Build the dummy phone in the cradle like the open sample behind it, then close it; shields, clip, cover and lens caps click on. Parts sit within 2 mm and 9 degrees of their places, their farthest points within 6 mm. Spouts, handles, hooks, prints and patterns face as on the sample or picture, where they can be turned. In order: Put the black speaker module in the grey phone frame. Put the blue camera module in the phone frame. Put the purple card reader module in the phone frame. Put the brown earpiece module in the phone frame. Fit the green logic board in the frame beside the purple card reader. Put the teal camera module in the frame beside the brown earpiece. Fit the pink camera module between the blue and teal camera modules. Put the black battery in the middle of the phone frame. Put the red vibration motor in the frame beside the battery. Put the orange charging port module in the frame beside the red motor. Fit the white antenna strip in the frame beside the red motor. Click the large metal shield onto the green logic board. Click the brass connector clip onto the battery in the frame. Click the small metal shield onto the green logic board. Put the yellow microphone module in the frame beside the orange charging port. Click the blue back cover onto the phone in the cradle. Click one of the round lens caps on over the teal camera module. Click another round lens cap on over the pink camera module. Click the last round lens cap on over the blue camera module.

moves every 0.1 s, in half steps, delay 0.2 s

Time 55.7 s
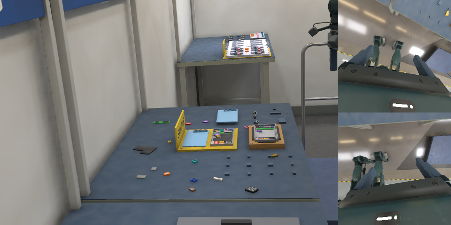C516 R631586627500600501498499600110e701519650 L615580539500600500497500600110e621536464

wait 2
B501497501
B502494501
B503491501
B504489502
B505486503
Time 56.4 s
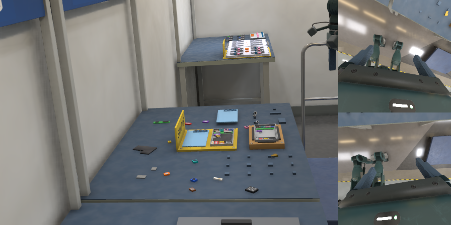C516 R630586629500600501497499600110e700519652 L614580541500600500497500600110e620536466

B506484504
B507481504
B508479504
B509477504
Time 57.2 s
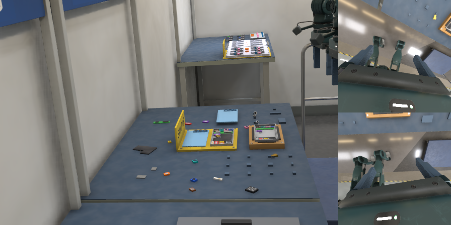C516 R621586643500600501495499600110e691519667 L607580555500600500495500600110e616536479

B512467507
B513466507
B513465507
B513463507
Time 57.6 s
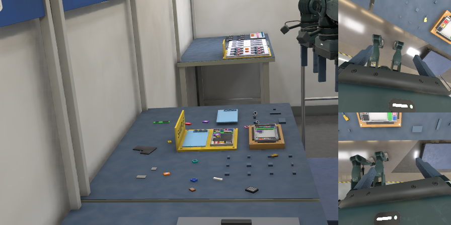C516 R613586656499600501493499600110e683519680 L601580567500600500493500600110e611536491

B514462508
B514462508
B514461508
B514461508
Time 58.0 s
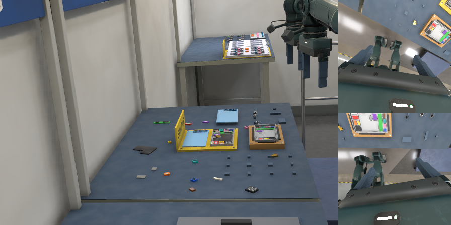C516 R604586670499600501491499600110e674519695 L594580581500600500490500600110e606536505

B515461508
B515461508
B514461508
B514461507
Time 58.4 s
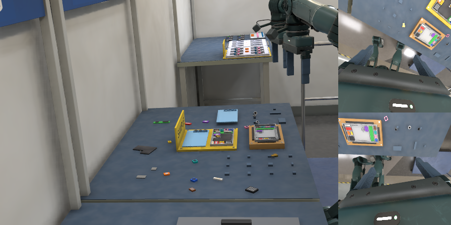C516 R592586686500600501488499599110e660519716 L585580597500600500488500599110e598536523

B514462507
B514463507
B513464508
B513465507
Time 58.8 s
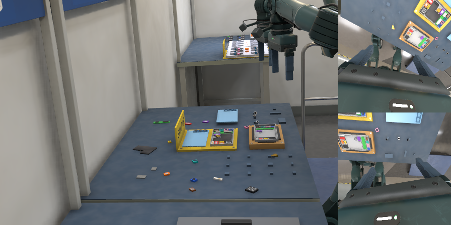C516 R583586698499600501486499599110e652519728 L578580609500600500486500599110e593536534

B512466507
B512468506
B511469506
B510471506
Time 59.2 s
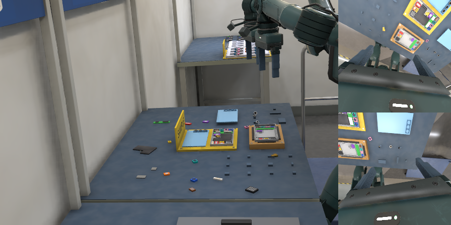C516 R573586711499600501484499599110e641519742 L570580622500600500483500599110e587536547

B510473506
B509476505
B508478504
B507480504
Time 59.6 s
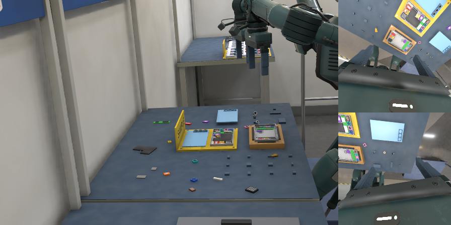C516 R565586721499600501482499598110e632519753 L564580632500600500482500598110e582536558

B507482504
B506485503
B504488502
B503490502
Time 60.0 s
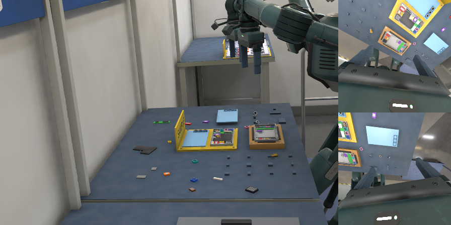C516 R559586728499600501481499598110e625519763 L558580639501600500480500598110e577536566

B503493502
B502496501
hold
hold
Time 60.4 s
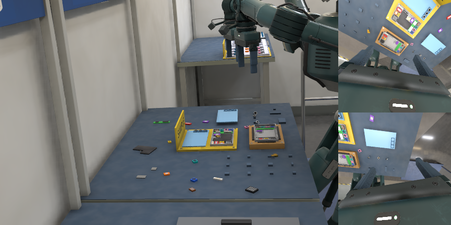C516 R557586731500600501480499598110e623519766 L557580641501600500480500598110e576536569

hold
hold
E502501
E519509
E548522
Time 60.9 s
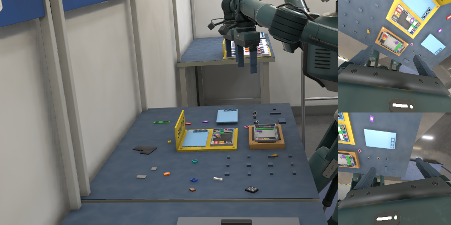C516 R557586731499600501480499598110e623519765 L557580641500600500480500598110e576536569

E579535
E595543
E590541
E564529
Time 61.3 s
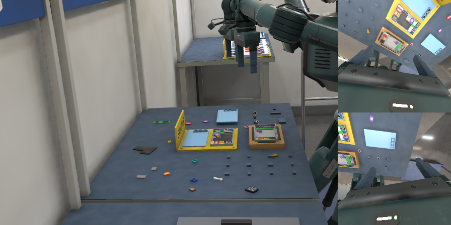C516 R557586731499600501480499598110e623519766 L557580641500600500480500598110e576536569

hold
hold
hold
hold
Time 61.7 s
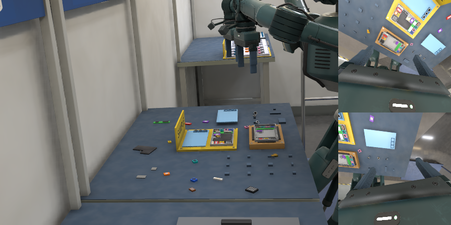C516 R557586731499600501480499598110e623519766 L557580641500600500480500598110e576536569

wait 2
L498510481500494500500
L496522460500488500500
L492536439500484500500
L489544424500484500460
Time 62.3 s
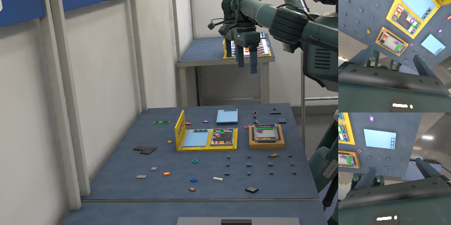C516 R557586731499600501480499598110e623519766 L557581639500600500477500597110e576537565

L485552409500484500460
L485558401500486500460
L486560397500486500460
L486560397500484500460e550532424
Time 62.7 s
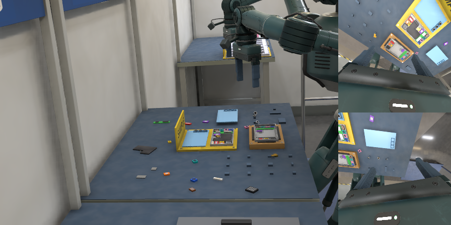C516 R557586731499600501480499598110e623519766 L554590624500600500467500594097e580543553

L484560397500484500460
L484560397500486500467
L484560397500486500500
L484560397500484500500
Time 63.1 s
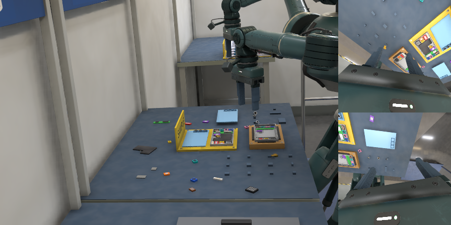C516 R557586731499600501480499598110e623519766 L551603601500600500456500590061e590551536

L484560397500484500500
L484560397500484500500
L482560394498484500500
L482558396498486500500e537520479
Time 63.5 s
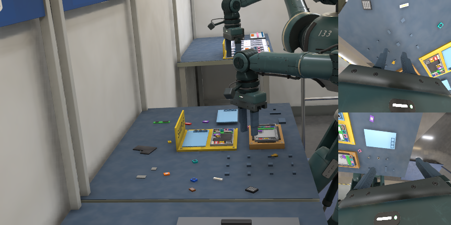C516 R557586731499600501480499598110e623519766 L547619575500600501445500583037e605561523

L484556405500486502500e530516484
L486554416500484502500e520514490
L490546437500484500500
L494536458500486500500
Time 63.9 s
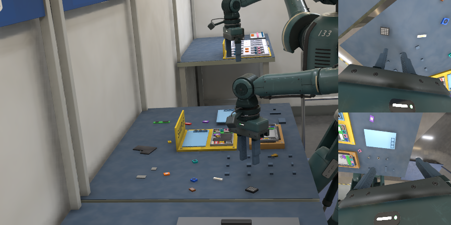C516 R557586731499600501480499598110e623519766 L544630555501600500437500578037e611564520

L496524479498492502500
L497514493
L500508500500500500500
L500502502
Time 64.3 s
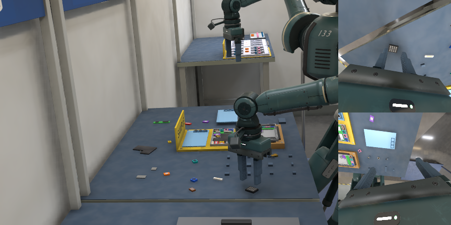C516 R557586731499600501480499598110e623519766 L543639545500600500430500571037e612567520

hold
hold
hold
L503506496
L505510493498500500500
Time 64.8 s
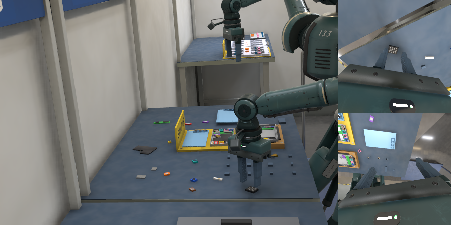C516 R557586731499600501480499598110e623519766 L543639545500600500430500571037e612567520

L503516495
L500518498
L500514500
L500508500
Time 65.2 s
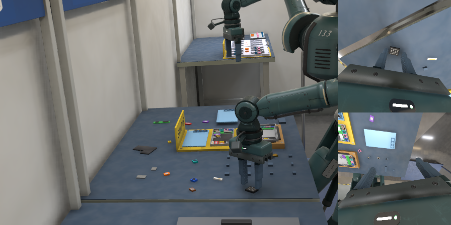C516 R557586731499600501480499598110e623519766 L543642544500600499430501571037e612568520

L500504500
hold
L500500500500500500487
hold
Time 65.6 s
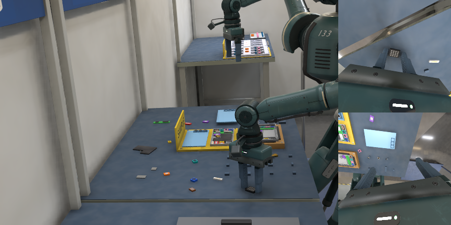C516 R557586731499600501480499598110e623519766 L543644544501600499430501571037e612569520

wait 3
L500500500500500500496
hold
hold
R485514493500510500500 L502488509
R469530484500520500500 L508478522500502500500
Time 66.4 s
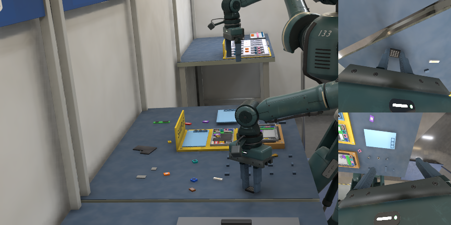C516 R557586731499600501480499598110e623519766 L543644544501600499430501571027e612569520

R452544474500524500500 L518478544500512500500
R441554468500524500460 L527482567500524500500
R434562464500524502460e406492471 L534484586500530500500
R430566464498524502460e402494462 L537484599500530498500
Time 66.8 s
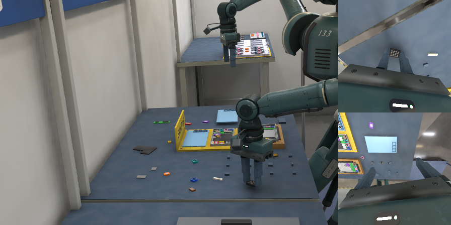C516 R549593726500600501494499600109e608518763 L546640551500600499434501575027e612567520

R428566463498524502460e401500456 L540486604502530498500
R426566461500524502460e403510452 L542486606502530498500
R426566461500524502460e408530461 L542486604500530500500
R428566461500524502460e413548468 L542486604500530500500
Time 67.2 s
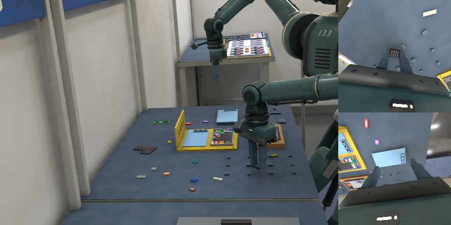C516 R536605719500600500511500599078e592517756 L553637570500600499451501587027e609566521

R428566461500524502462e419550465 L540486606502530500500
R426566461500524502500e424554460 L540486604502530498500
R428566461500524502500e429556455 L540486604500530498500
R434564464498522502500 L540488604500530500500
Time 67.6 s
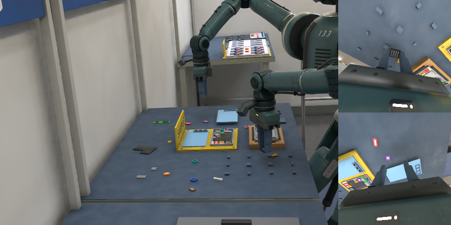C516 R520620711500600501529499596042e572526747 L562633593499600499472501596027e598566528

R446554473498522502500 L539492600500530500500e432494574
R463542482500522502500 L535500591500530500500
R482526490500514502500 L527512569502530500500
R493516496 L516522542502528498500
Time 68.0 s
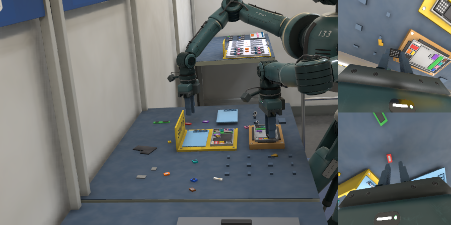C516 R507634703500600500545500589022e558537737 L571631616500600499495501600027e583565543

R498506500 L507522518500518498500
L501516504
hold
L500502500
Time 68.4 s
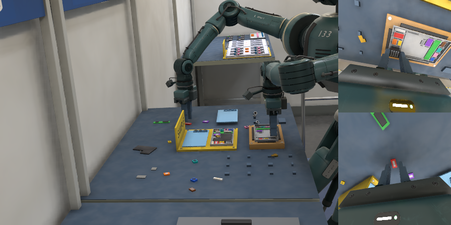C516 R504638702500600499551501586022e556540735 L575634627500600499514501599027e577567552

hold
hold
hold
R498512498502500500500 L498504500
R498524498 L498508500
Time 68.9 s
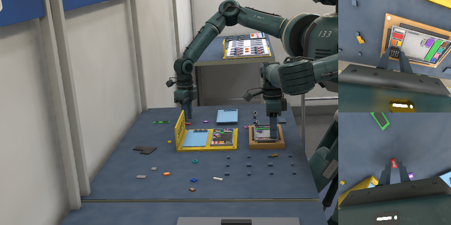C516 R504638702499600499551501586022e556540735 L575635627500600500514500599027e577568553

R500522498 L498508500
R500510500 L500504500
hold
hold
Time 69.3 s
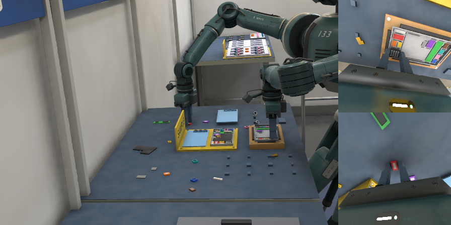C516 R504642702499600500551500586022e555541733 L574637627500600499514501599027e577569553

R500500498500500500487 L500500500500500502510
L500500500500500502505
R500500500
hold
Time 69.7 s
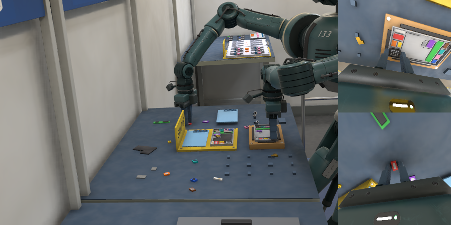C516 R504642702499600500551500586017e555542733 L575637627499600499514501599036e577569553

hold
R500500500500500500496
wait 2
L500490500
L499480496
L486476479
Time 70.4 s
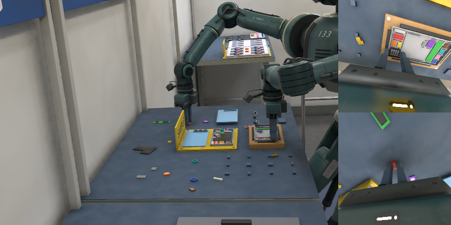C516 R504642702499600500551500586013e555542733 L574637627499600499514501599032e577569553

L469478459500498498500
L455480440500494498500
L445482428500494500500
L442482423500496500500
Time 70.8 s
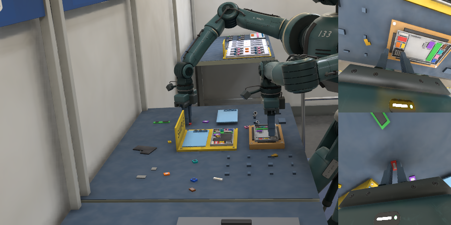C516 R504642702499600500551500586013e555542733 L570632620500600500513500599032e581565545

L442482423500496500500
L442484423500496502500
L442484423500496502500
L444484424500494500500
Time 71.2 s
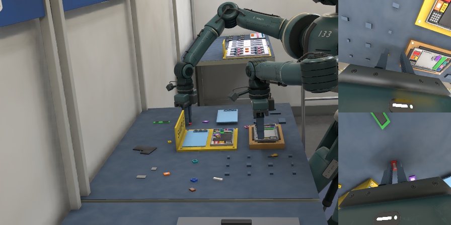C516 R504642702499600500551500586013e555542733 L559628606500600500510500600032e588563537

L445484426e522484482
L455488438498496500500e512488490
L466490455498496502500
L479496473
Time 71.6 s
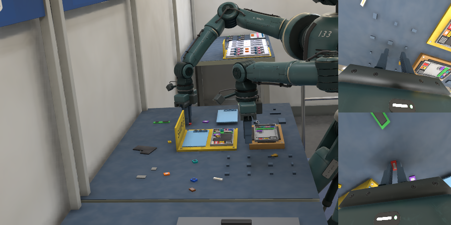C516 R504642702499600500551500586013e555541733 L545624587500600500506500600032e595561530

L489498485500498500500
L495498495
L498500498
hold
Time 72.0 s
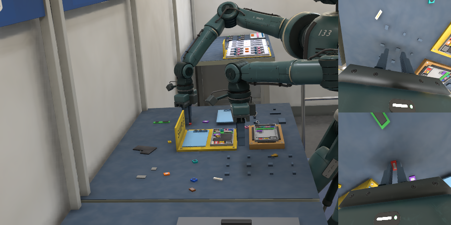C516 R504642702499600500551500586013e554541733 L542623582500600500504500600032e596561530

hold
R507488497
R516474493500498500500e513486515
R536462485500486500500e523480529
R556456476500470500500e527470528
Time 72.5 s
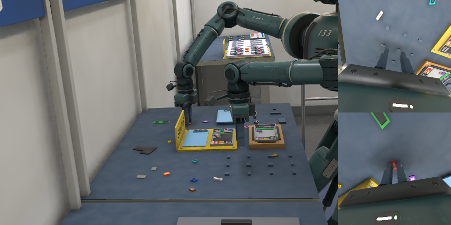C516 R504641702499600500551500586013e555540733 L541623581500600500504500600032e596561530

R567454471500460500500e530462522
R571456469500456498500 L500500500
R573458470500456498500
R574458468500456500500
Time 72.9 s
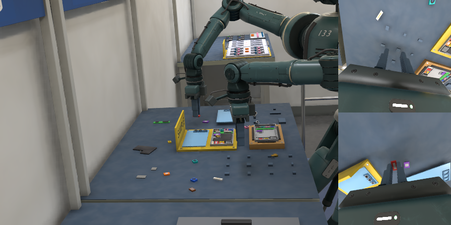C516 R517631696498600500529500596013e562532740 L541623581500600500504500600032e596561530

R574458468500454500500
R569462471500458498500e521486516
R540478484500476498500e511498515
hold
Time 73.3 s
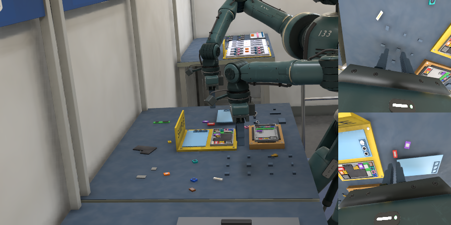C516 R531622690498600500499500600008e567527742 L541623581500600500504500600032e596561530

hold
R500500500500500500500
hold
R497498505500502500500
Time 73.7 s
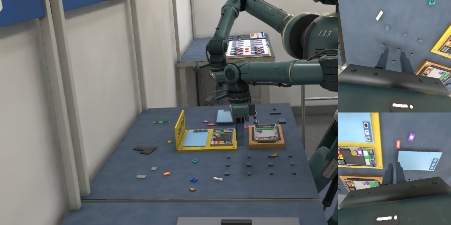C516 R536620688498600500488499599008e568527744 L541623581500600500504500600032e596561530

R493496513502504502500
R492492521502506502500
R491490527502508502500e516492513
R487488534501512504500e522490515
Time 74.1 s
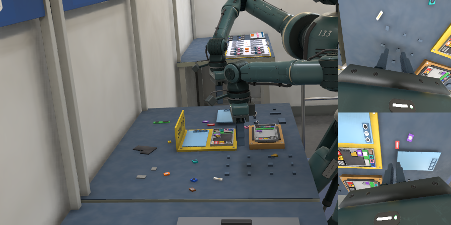C516 R536619690497600501490499599008e570527746 L541623581500600500504500600032e596561530

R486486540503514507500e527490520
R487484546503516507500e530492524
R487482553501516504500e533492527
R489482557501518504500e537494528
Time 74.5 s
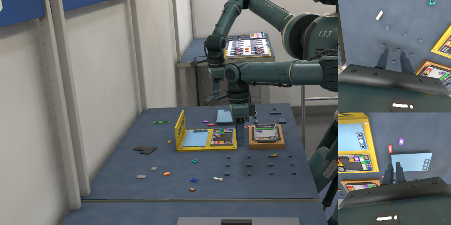C516 R533616697494600502497497600008e574525749 L541623581500600500504500600032e596561530

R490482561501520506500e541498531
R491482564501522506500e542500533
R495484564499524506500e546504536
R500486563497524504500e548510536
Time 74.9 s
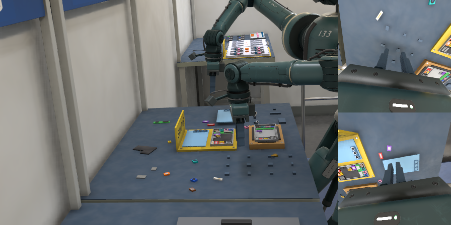C516 R531612711490599504513497599008e584524757 L541623581500600500504500600032e596561530

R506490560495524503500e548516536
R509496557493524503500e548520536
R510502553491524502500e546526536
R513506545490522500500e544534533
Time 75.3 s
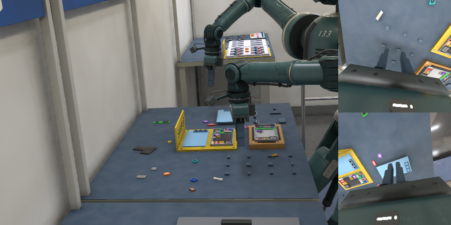C516 R531609723488599503529501596008e593527763 L541623581500600500504500600032e596561530

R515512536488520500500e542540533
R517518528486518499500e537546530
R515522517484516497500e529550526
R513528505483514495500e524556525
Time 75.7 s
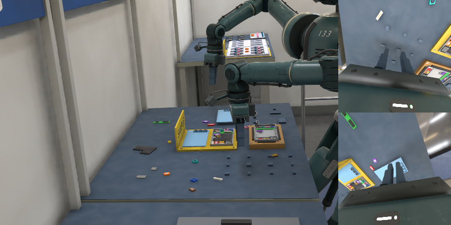C516 R534611733487599495546511588008e605537773 L541623581500600500504500600032e596561530

R512530492483510495500e514560521
R510530482485506495500e505560515
R508532471485504495500e502560513
R504530462483500495500e494562509
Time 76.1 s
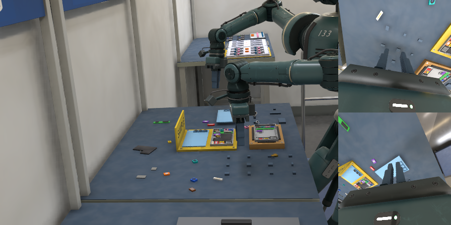C516 R537617734489598484554519582008e608546777 L541623581500600500504500600032e596561530

R501526453485496495500e479558502
R499524445487492493500e472552496
R498520440489490494500
R498516440491488494500
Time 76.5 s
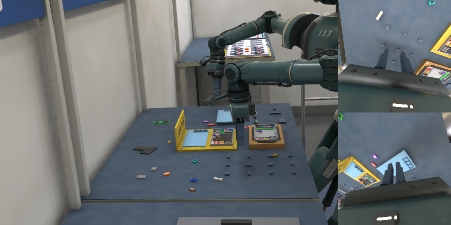C516 R538623726493596473555527579008e606559778 L541623581500600500504500600032e596561530

R496512438493486496500e458540487
R496508438496484497500e452522484
R493502442498484498500e451508482
R494500446502482498500e449500480
